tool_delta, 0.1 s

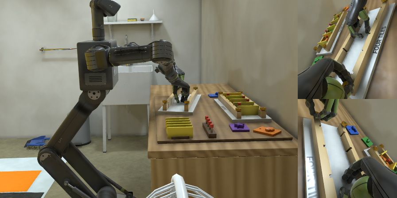R 161 401 1830, 1 100 2, 84 -1 55, 14, tips 16 33 124, 24 62 125, 6 62 125, -10 41 66, -22 39 60. L 153 367 2052, 0 100 0, -63 0 78, 3, tips 21 -43 119, 23 -55 121, 5 -67 124, -10 -40 62, -21 -39 56. Base. Camera 445, -1 21 98, 100 3 0

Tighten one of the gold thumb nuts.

R499497513501500500508t501493502i501501500m500500500r500500500l500500500 L498500500500500500497t496485494i499506499m500521491r500500497l501499498 B500500500
